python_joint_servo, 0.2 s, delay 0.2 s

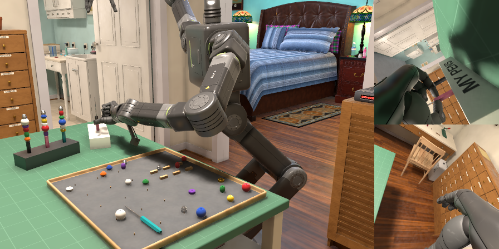R joints 3 129 31 91 120 -77 20, 417 -370 479, 0 0 -100, 100 0 0, 96, tips 15 -12 123, 21 106 124, 4 106 125, -13 107 122, -28 104 102. L joints 49 50 -71 112 105 -10 -131, 483 41 74, 86 -44 -24, 47 88 4, 1, tips 18 -34 107, 19 -56 109, 7 -45 63, -10 -43 56, -22 -42 51. Torso joints 257. Base. Camera 479 1350 423, -24 -93 -28, -97 26 -1
right.servo_j([0.058, 2.245, 0.544, 1.593, 2.095, -1.350, 0.357])
right.gripper.move(0.096)
right.move_thumb(0.015, -0.012, 0.123)
right.move_index(0.021, 0.106, 0.124)
right.move_middle(0.004, 0.106, 0.125)
right.move_ring(-0.013, 0.107, 0.122)
right.move_little(-0.028, 0.104, 0.102)
left.servo_j([0.859, 0.881, -1.243, 1.948, 1.827, -0.171, -2.278])
left.gripper.move(0.001)
left.move_thumb(0.018, -0.034, 0.107)
left.move_index(0.019, -0.056, 0.109)
left.move_middle(0.007, -0.045, 0.063)
left.move_ring(-0.010, -0.043, 0.056)
left.move_little(-0.022, -0.042, 0.051)
torso.move(0.257)
base.move(0.000, 0.000, 0.000)

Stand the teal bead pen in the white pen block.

left.gripper.move(0.013)
left.move_thumb(0.018, -0.026, 0.107)
left.move_index(0.018, -0.067, 0.107)
left.move_middle(0.007, -0.045, 0.069)
left.move_ring(-0.010, -0.042, 0.060)
left.move_little(-0.022, -0.041, 0.054)
